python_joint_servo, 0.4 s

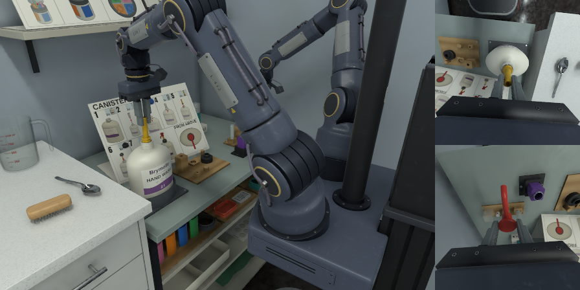R joints 42 23 27 106 -43 35 13, 482 -372 164, 32 -2 -95, 7 100 0, 36. L joints -17 35 -5 75 -17 75 14, 535 156 274, 0 0 -100, 5 100 0, 15. Torso joints 528. Base. Camera -151 708 599, 54 -72 -43, -80 -60 -2
right.servo_j([0.725, 0.397, 0.465, 1.850, -0.749, 0.607, 0.233])
right.gripper.move(0.036)
left.servo_j([-0.288, 0.604, -0.093, 1.317, -0.301, 1.308, 0.252])
left.gripper.move(0.015)
torso.move(0.528)
base.move(0.000, 0.000, 0.000)

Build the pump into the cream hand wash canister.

right.gripper.move(0.000)
left.servo_j([-0.280, 0.616, -0.095, 1.344, -0.303, 1.266, 0.256])
left.gripper.move(0.011)
base.move(0.000, 0.000, -0.001)
